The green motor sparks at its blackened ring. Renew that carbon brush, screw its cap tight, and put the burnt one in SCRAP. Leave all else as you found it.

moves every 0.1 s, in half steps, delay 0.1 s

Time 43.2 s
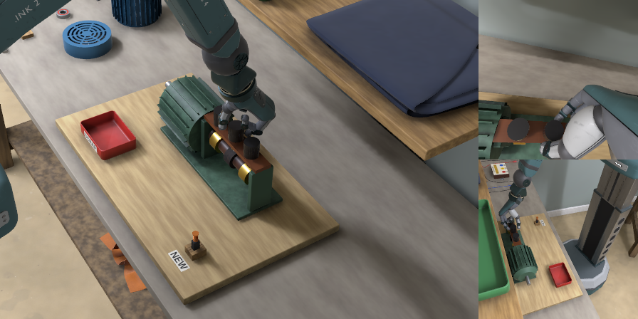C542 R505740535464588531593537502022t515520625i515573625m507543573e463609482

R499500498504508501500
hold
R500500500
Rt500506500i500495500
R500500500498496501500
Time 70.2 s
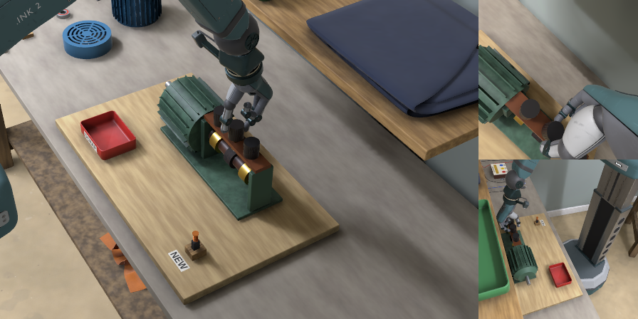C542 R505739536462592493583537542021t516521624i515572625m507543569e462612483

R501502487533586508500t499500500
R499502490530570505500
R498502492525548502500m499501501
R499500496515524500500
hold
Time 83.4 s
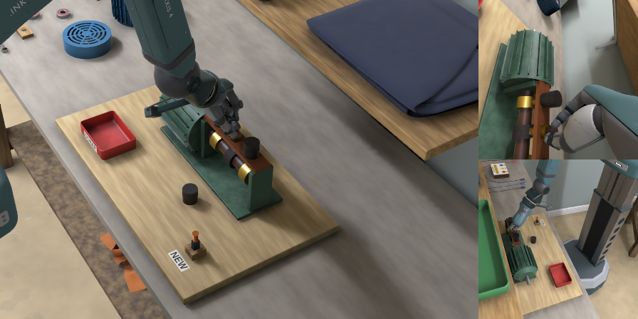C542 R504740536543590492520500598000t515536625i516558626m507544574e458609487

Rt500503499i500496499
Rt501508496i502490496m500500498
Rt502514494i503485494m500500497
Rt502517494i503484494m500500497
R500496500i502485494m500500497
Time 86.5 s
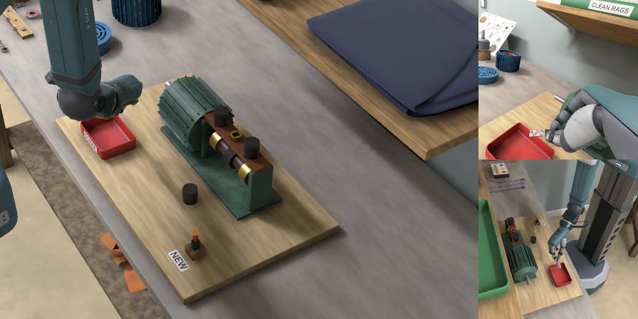C542 R445751559480589542572485568000t515538624i516556625m507545563e433623505

R489516507t502513496i502487496
R496504501t501508498i501492498
R500500500500500500500t501506498i501493497
Ri501493497
R500502500
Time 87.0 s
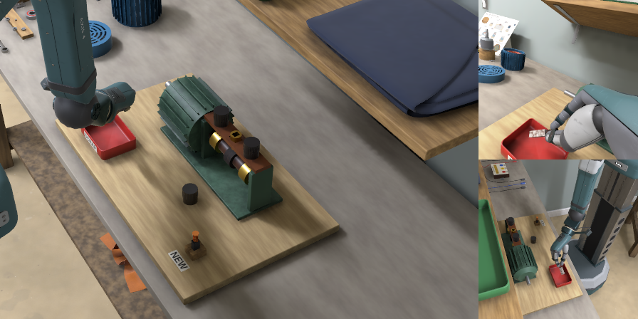C542 R443754561478588542572486568000t515537624i516556625m507545563e432626506

R500512500t502507498m500500501
R500526500
R500538500
R501542502
R500534500
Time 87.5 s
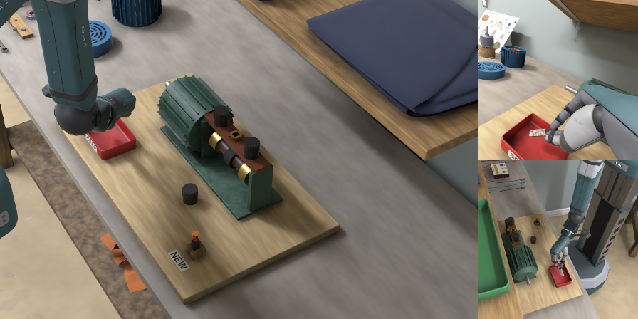C542 R443760561478588542572486568000t516537624i516556625m507545564e433633507

R502522499
R502510499
hold
hold
Rt501505499i501495499
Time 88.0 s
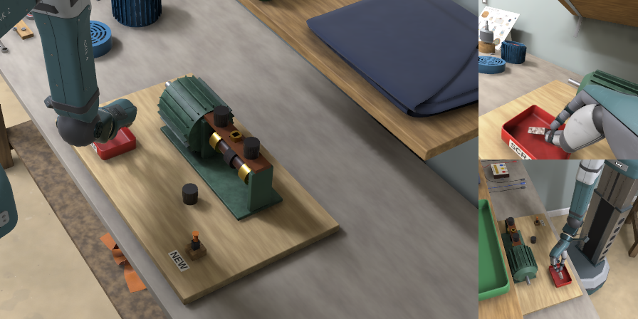C542 R443765561478588542572486568000t516537624i516556625m507545564e433636507

Rt500502500i500498500
Rt500499500i500501500
Rt500497500i500503500
Rt500495499i499505499
Rt500491499i499509499m500501503
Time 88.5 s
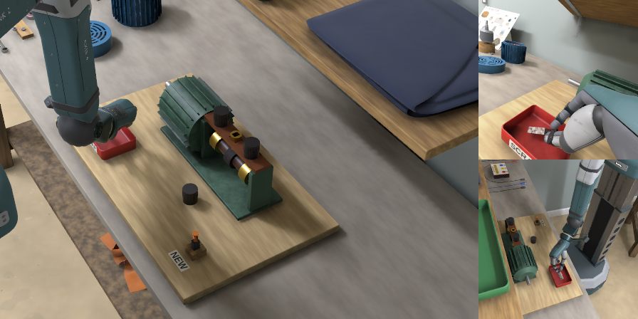C542 R443765561478588542572486568003t516534624i516559625m507545564e433636507

Rt500493500i499507500m500499507
Rm500499504
R500496500m499500503
R500480500m499499504
R499458498
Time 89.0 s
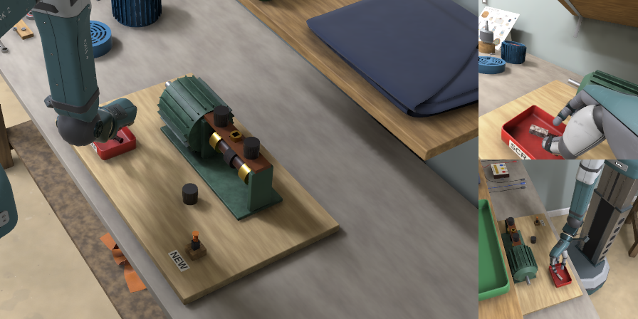C542 R443763561478588542572486568013t515527624i515566625m506544570e433634507

R503430495502500499500m500499504
R508416483503500497500
R530434447507502488500
R549466411511506479500m500501501
R561488393510508475500
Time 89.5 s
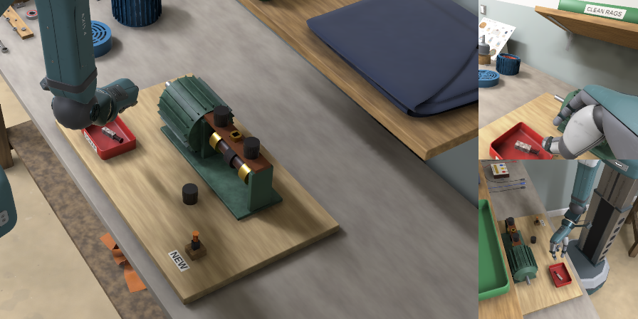C542 R449746550487587547572476565012t515527624i515566625m506543574e437620503

R564500388507510471500
R564508388499510473500
R564510390490512476500
R567512392477512483500
R567514394466512490500
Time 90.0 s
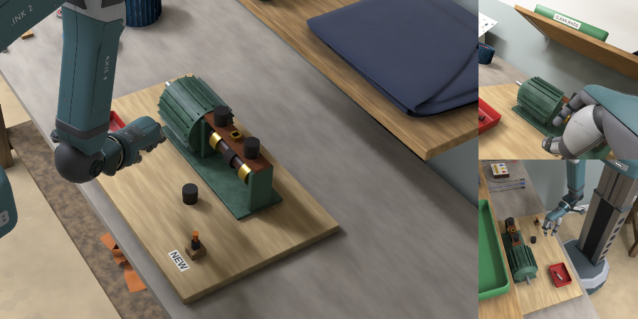C542 R467748521511590541571464561013t515527624i515566625m506544574e455625494

R570518395458512498500
R569520399454510506500
R565518409455508512500
R557516419462506514500
R544512439472504511500
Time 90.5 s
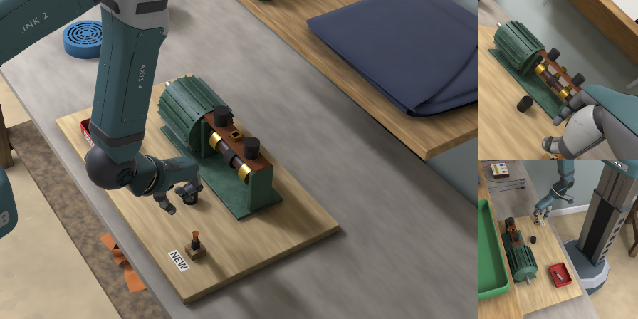C542 R483753494507600504577492564013t515527624i515566625m506544574e469615478

R531508459481502507500
R517502479
hold
hold
hold
R502518499499500502500
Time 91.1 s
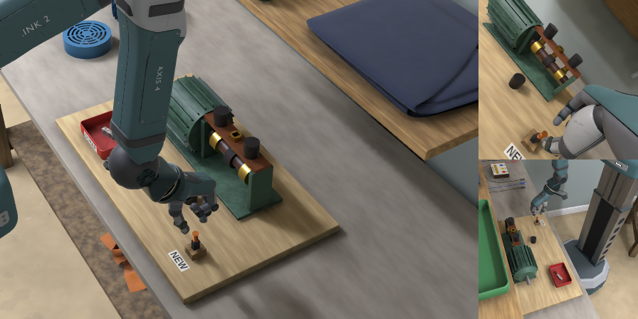C542 R487754489504600496577499563013t515527624i515566625m506544574e471613474

R504536499
R504538499
R500530500
R500516500
hold
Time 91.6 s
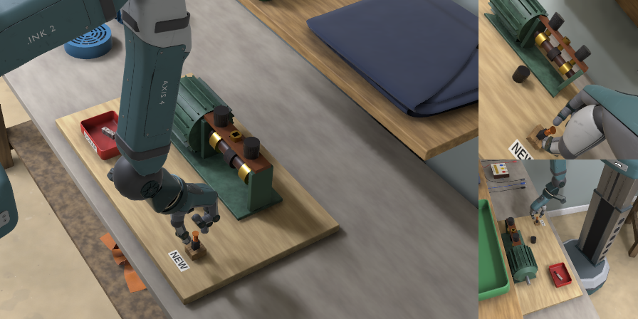C542 R487762489503600495577501563013t515527624i515566625m506544574e473621475

hold
Rt500505500i501495500
hold
Rt499505500i500494500
Rt500505500i500495500
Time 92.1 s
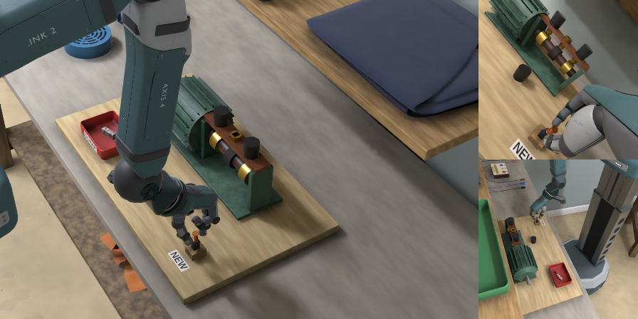C542 R487762489503600495577501563006t515532624i516561626m506544574e473621475

Rt500504500i500495500
Rt500505500i501494500
Rt500505500i501494500
Rt500502499i501497499
Rt501505498i501494497m500500498
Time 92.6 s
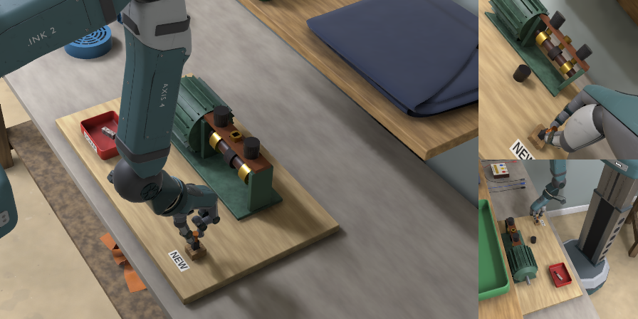C542 R487761489503600495577501563000t515536625i516557627m506544575e473621475

Rt501509496i501490495m500500497
R500498500t501511496m500500497
R500484500m500500497
R500468500m500500497
R499462498i502490497m500500497
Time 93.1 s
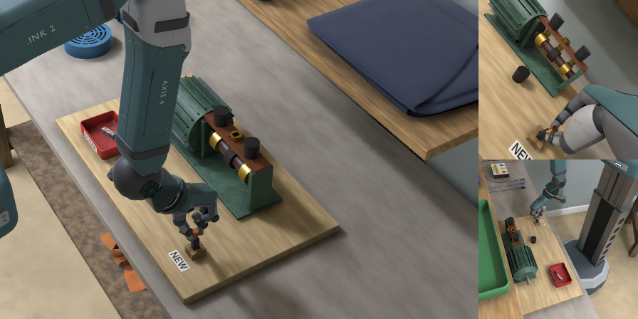C542 R487758489503600496577500563000t516537624i516556625m506544570e472617474

R499466498500500500500t501509497m500500497
R500480500
Rm500500497
hold
Rm500500497
R500498500
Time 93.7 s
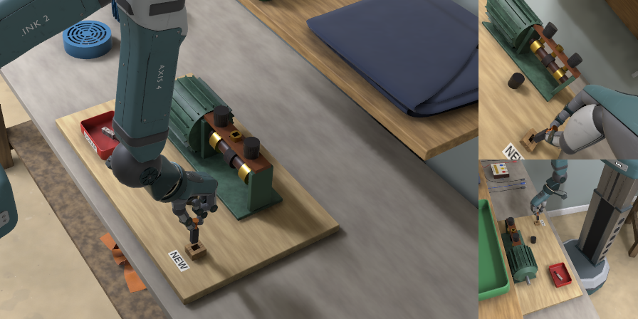C542 R487754489503600496577500563000t516537624i517556625m506544566e471613473

R502486508m500501497
R505468517502500499500
R508448531504498499500
R511432543504498501500
R517422558504498501500
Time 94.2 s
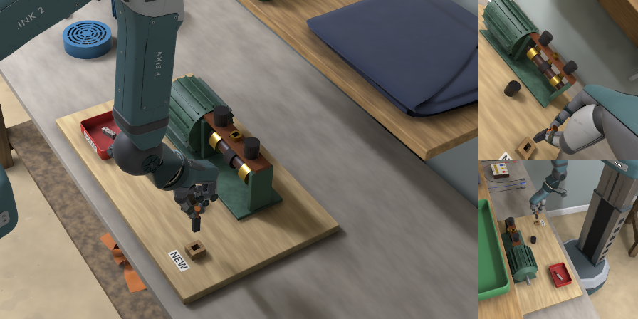C542 R489745494503600498577499564000t516537624i517556625m506545563e466602473

R523420571506498500500
R529434588507496502500
R532454599507496502500
R534474605509496502500
R535488603509498502500
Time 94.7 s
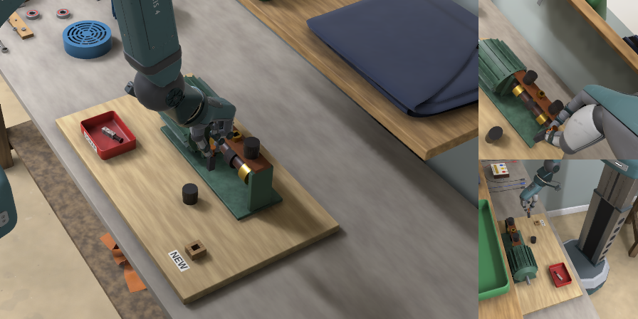C542 R496728516502600503575496566000t516537624i517556625m506545562e457593475

R534500584
R533508564504498499500
R529512540
R522512521
R510508508500500500500
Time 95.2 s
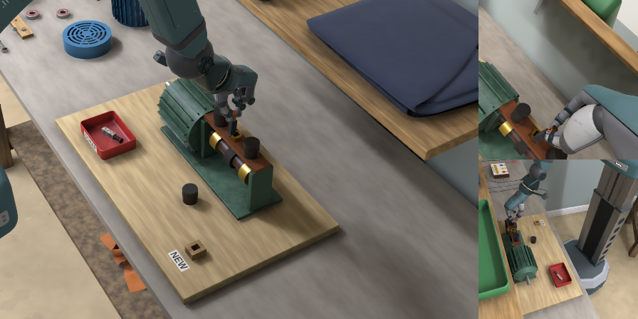C542 R505729534501600507574495567000t516537624i517556625m506545562e458600480

hold
R500500500
hold
hold
R500504500
R501510502
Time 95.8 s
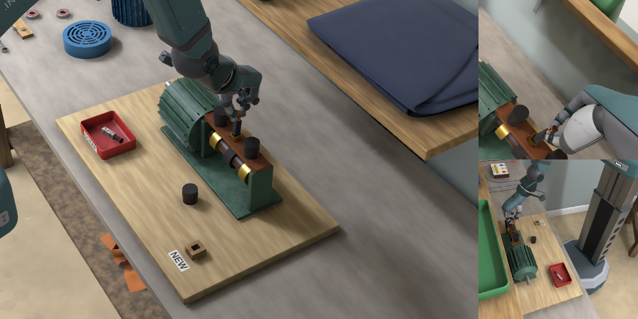C542 R506730535501600507574495567000t516537624i517556625m506545562e459601481

R499512504
R497512505
R497516503
R496520501t502509497
R498526501
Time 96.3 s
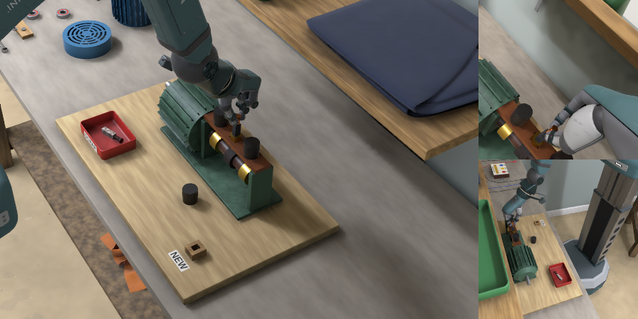C542 R506734535501600507574495567000t516537624i517556625m506545562e460605482

R501530502
R501528502
R500520500
R500512500
R500504500
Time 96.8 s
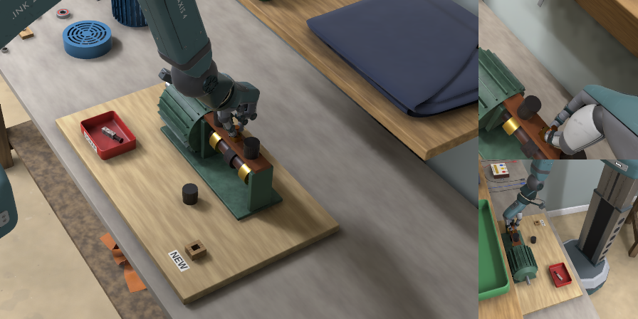C542 R506741536501600507574495567000t516537624i517556625m506545562e461610484

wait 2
R500500500t501505499i501495498
Rt501500500i500500501
R500498500t500498500i500502500
R500494500t500496500i500504500
R500480500t499489500i499512499m500500502
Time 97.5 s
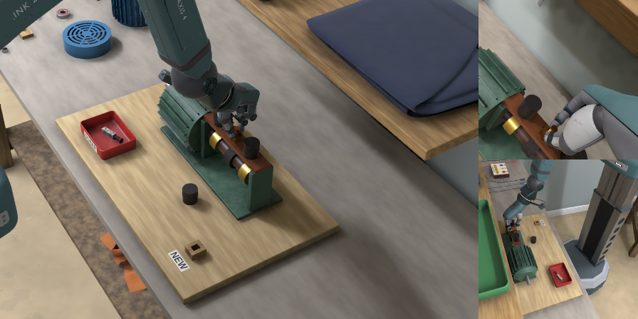C542 R506740536501600507574495567002t516534624i517558626m506545562e461609483

R495464497499498498500t499484500i498517499m500497504
R474464486493484489500t499488500i498513499m500499505
R448476474486466479500i499506500m500500506
R428496463480454470500m500500506
R421518459477446467500m500500506
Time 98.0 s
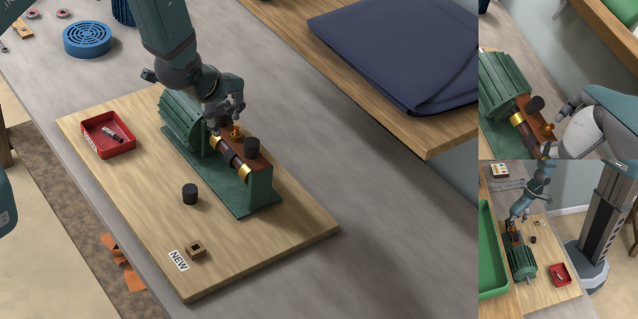C542 R496734530515599500556492582024t515520624i515574625m506544570e456600483

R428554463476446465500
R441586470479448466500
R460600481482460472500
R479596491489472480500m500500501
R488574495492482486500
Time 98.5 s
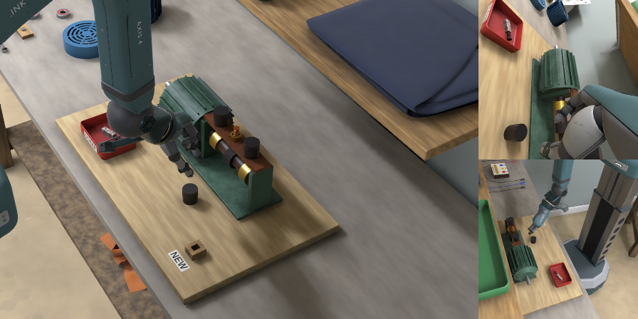C542 R484754523543590495516498599024t515519624i515574625m506544574e456618491

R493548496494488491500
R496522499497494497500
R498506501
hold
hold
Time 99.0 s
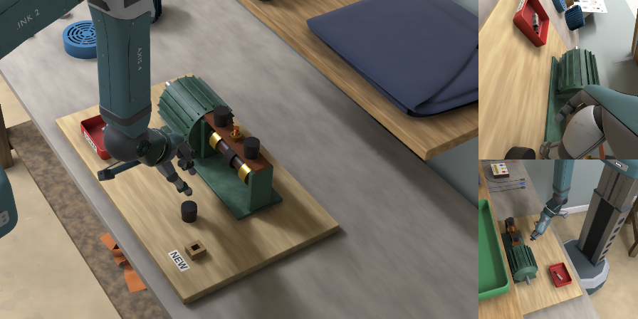C542 R483761522547588495510500599024t515519624i515574625m506544574e457624493

R500498484500502500500
R499498463500506500500
R499498442500508500500
R499500434500510500500
R500516452500508500500
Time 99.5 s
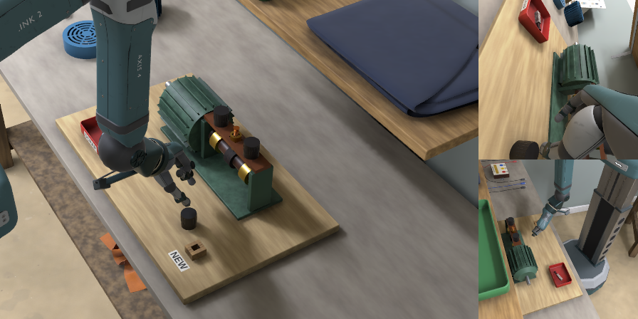C542 R483760511546588492516500599024t515519624i515574625m506544574e460624490

R502534477
R502538491500502500500
R501532498
R499518498
hold
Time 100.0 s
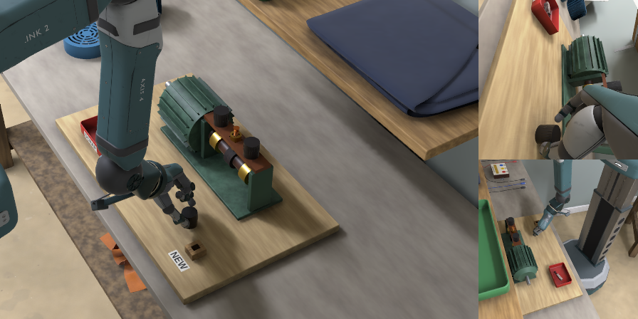C542 R483768508546588492518500598024t515519624i515574625m506544574e462632489

R500500500
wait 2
R501500496
R502500491500502500500
R502500493
hold
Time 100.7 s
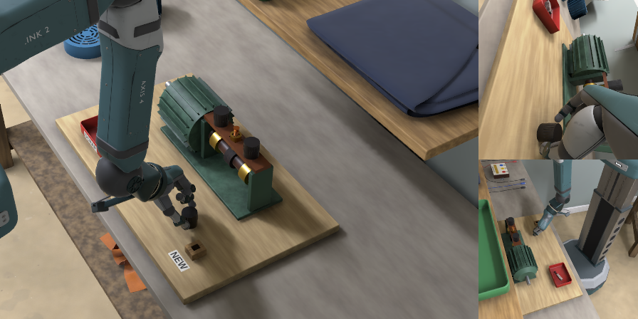C542 R483768507546588491519500598024t515519624i515574625m506544574e463632489

hold
Rt500504500i500495500
hold
Rt500504500i500495500
Rt500503500i500495500
Rt500503500i500495500
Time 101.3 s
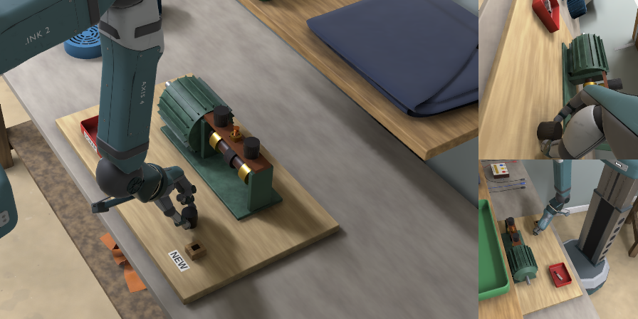C542 R483768507546588491519500598018t515523624i515569625m507544574e463632489

Rt500503500i500495500
Rt500502500i500497499
Rt501509498i502490497m500500498
Rt502517496i503484495m500500497
Rt502519494i503482494m500500497
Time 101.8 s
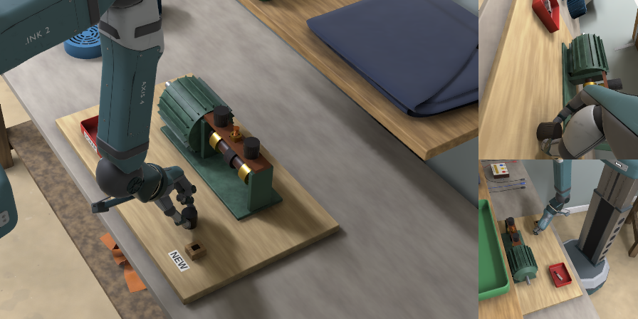C542 R483768507546588491519500598014t515525624i516564625m507544573e463632489

R500498500t501520494i502482494m500500497
R500482500m500500497
R500462500t502519495m500500497
R502438501m500500497
R505418503499498498500
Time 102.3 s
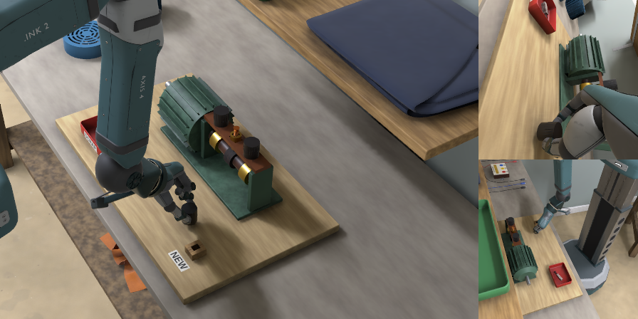C542 R483763507546588491519500598013t515526624i515564625m507544569e462624488

R510398506m500500497
R513388511498498499500
R525392526m500500497
R539408546500498500500
R554446571
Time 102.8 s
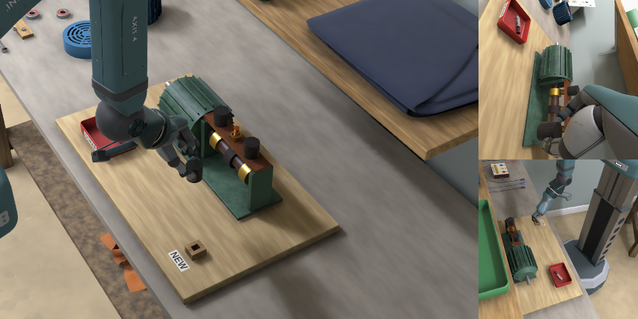C542 R488735512547588491517501599013t515526624i515564625m507544564e455597481

R562484587m500501498
R558504586501498502500
R548506574
R535506555
R522504536502500499500
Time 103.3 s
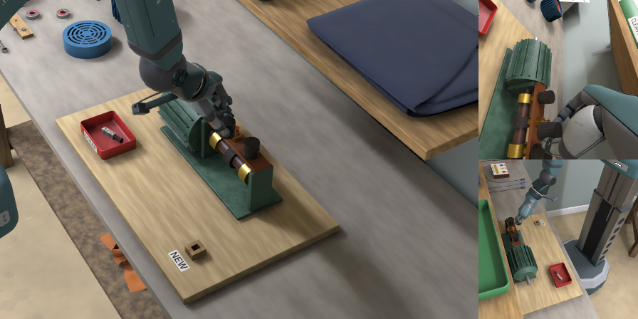C542 R502732533547588492516501599013t515526624i515564625m507545562e456602484

R509502518
hold
hold
hold
hold
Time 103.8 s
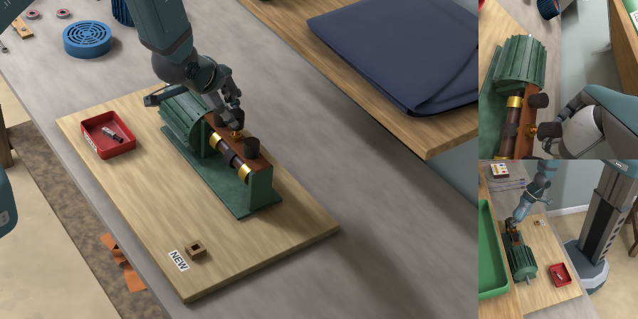C542 R504732536547588492516500599013t515526624i515564625m507545562e456603485

R501510502
R501520502
R501524502
R501522502
R500520500
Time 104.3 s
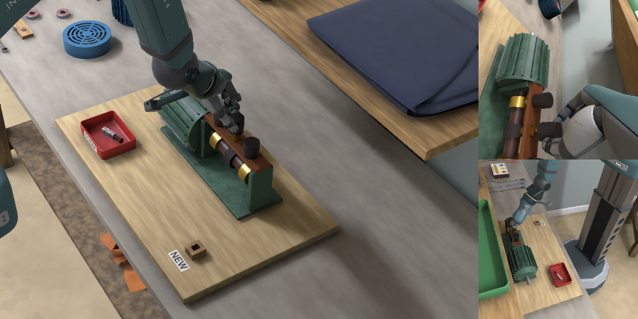C542 R504736536547588493516500599013t515526624i515564625m507545562e457607486

R500514500
hold
hold
R500500500
hold
R500500500501502504500t502521494i503481494
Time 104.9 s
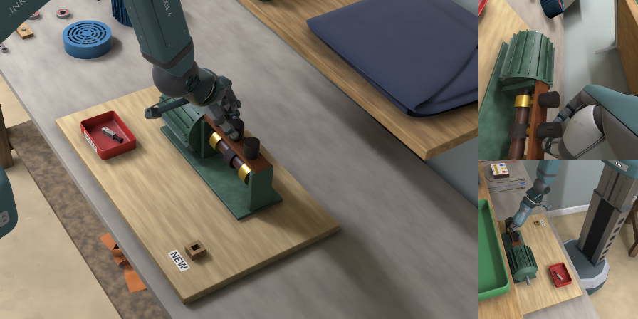C542 R504739536547588493516500599013t515526624i515564625m507545562e457609487

R502498499504512514500t503522493i504479493
R504498501507526525500t503523493
R508498500515550542500
R510496497524570554500
R511498495533580554500
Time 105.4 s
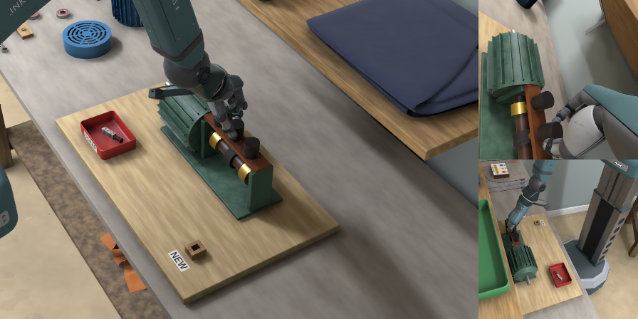C542 R505739536516598492550499587013t513526624i517564625m507545562e459608485

R509500494537584548500
R506500490545582540500t507523493i502479492
R503502489552578534500
R501504489548562525500
R499502490537544515500
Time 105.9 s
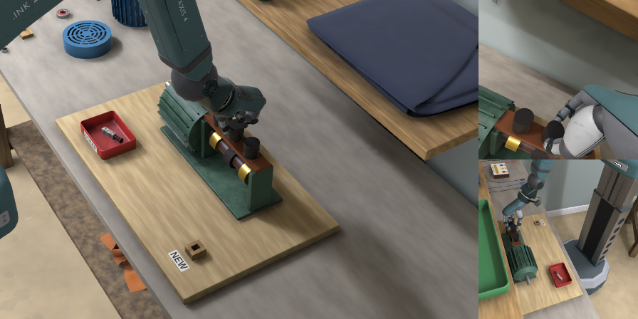C542 R505739536488593534595500532013t513527624i516564625m507545562e462609482

R498502494522522507500
hold
Rt507522493
R498500501500500500500
hold
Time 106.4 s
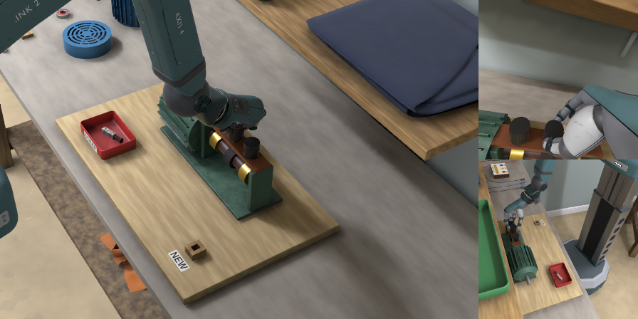C542 R505739536490589544597500522013t515527624i516564625m507545562e462610482

Rt505517495i502483494
R498500501498498499500t501506499i500494499
R499498502492494500500t500499500i500501500
R499498504479482499500t500497500i500503500
R500498508467468498500t500495500i501504500
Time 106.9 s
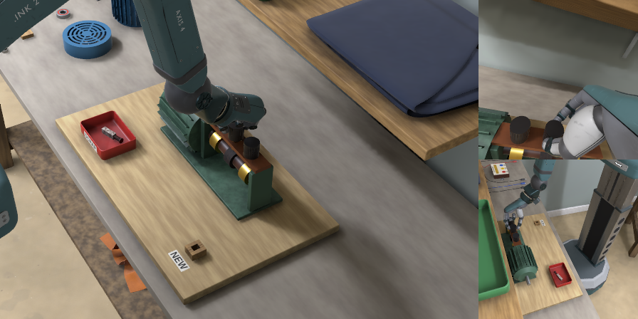C542 R505739536487592537596502528016t515525624i516567626m507545562e462609482

R501498512453450494500t500494500i500506500m500499505
R501498512444430492500t500497500m500499506
R499498511444418490500m500500506
R494498510449414488500t501500500i499500499m499500506
R492500508457412486500i499500500m499500506
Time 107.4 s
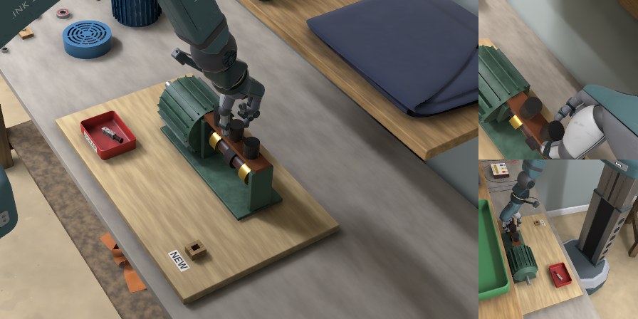C542 R505739536490598481562520576022t515521624i516573625m507544569e460610484

R493500506462412487500
R493502506470426489500m500500502
R495502503481446492500i500499500m500500501
R498500501491472496500
R498500501498490499500
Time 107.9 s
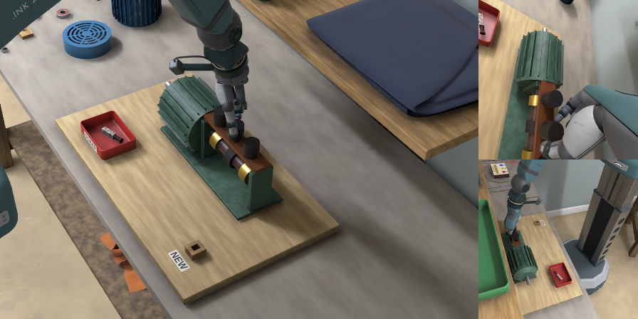C542 R505739537516591461514537592022t515521624i515573626m506543574e458612487

R500500500
hold
Rt500504501i500494500
R500498500501504502500
R500498500501506502500t500504500i500494500
R502500499501508502500t500501500i500498500
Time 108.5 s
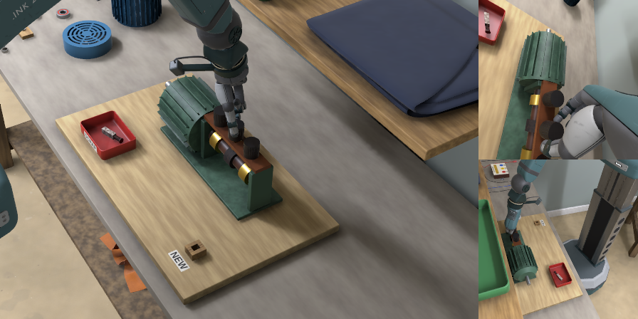C542 R505739537515591461514537592018t515523625i515569626m506543574e458612487

R502500499501512504500t501510498i501490498m500500499
R502500499502524508500t501518495i502482494m500500497
R506500498504540514500t502525492i503476491
R508500498506562517500m500500497
R509498496509580520500t502521494i503480494m500500497
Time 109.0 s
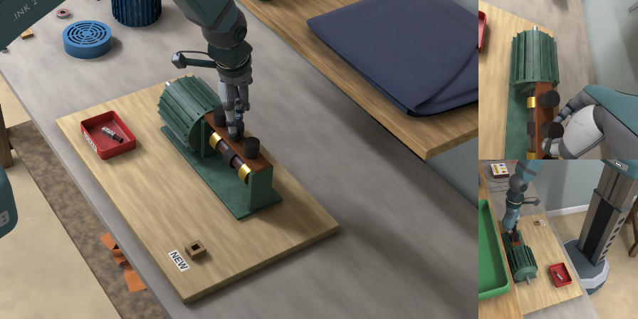C542 R505739537498592461534537586014t515526624i515566625m506544571e460614487

R511498493513588519500t502519495i503483495m500500497
R508498492515590519500t502516496i503485496m500500497
R508498490519590516500t501510498i502490498m500500497
R505500488522590513500t502511497i501489497m500500497
R501500487528588511500t502514496i501486496m500500497
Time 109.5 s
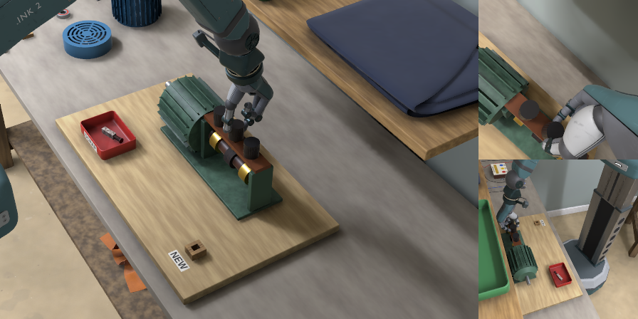C542 R506739536462592494584537541015t514525624i516567625m506544566e462612483

R498500486531584508500t502511497i501489497m500500497
R497500488530568505500t503513497i502486496m500501498
R497500490523548502500t503515496i502484495
R498500494513526501500t503518495i502481494
R497500497504508501500t503520494i503480493
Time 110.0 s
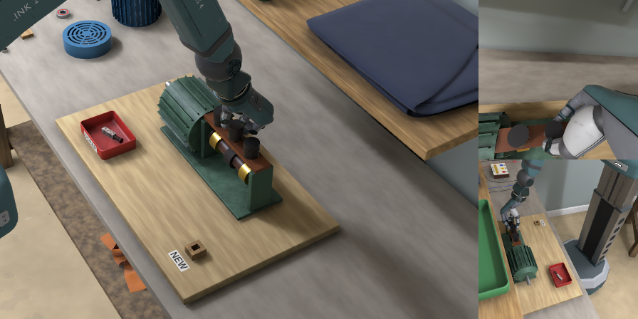C542 R506739535468586540593537494015t515526624i515567625m506545563e462608481

Rt503523493i503478493
hold
Rt502517495i502483495
R498498501496496501500t501506499i501494499
R498498501494490502500t500499500i501501500
